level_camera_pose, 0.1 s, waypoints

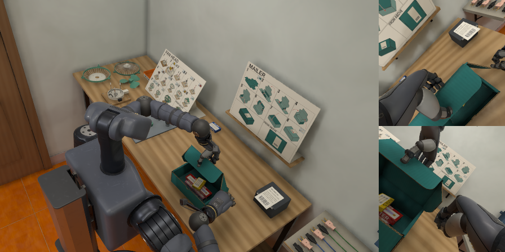R 250 1093 778, 40 79 46, 52 -61 60, 0, tips 14 41 123, 21 49 125, 4 50 125, -12 51 121, -27 53 109. L 172 1032 929, -24 96 -13, -84 -28 -46, 53, tips 15 -11 125, 21 -79 125, 4 -79 125, -12 -75 122, -27 -77 109. Base. Camera 1211, 6 66 75, 100 -9 0
R562773444540579546552439560000t500500500i500500500m500500500r500500500l500500500 L543758482476596487416472454053t500500500i500500500m500500500r500500500l500500500 B500500500

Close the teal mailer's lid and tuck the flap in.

R565772447536579550546439564001t501501500m500499500 L543758482476596487415473454038t501497500i500502500 B500500499
